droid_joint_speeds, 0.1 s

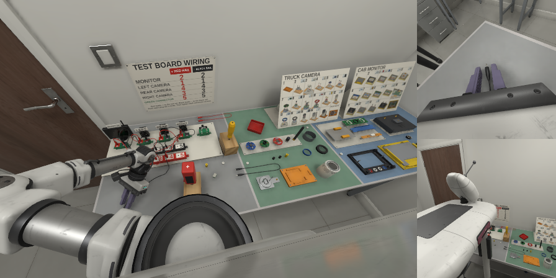R joints -73 100 130 116 -82 -101 0, 461 294 20, -60 52 -62, 66 75 -1, 22. Torso joints 674. Base. Head -11 52. Camera 243 -15 658, 60 -12 -79, -20 -98 0

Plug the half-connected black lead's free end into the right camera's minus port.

[0.00, -0.04, 0.03, -0.03, 0.04, 0.02, 0.00, 0.80, 0.000, 0.000, 0.000, 0.00, 0.00, 0.00]
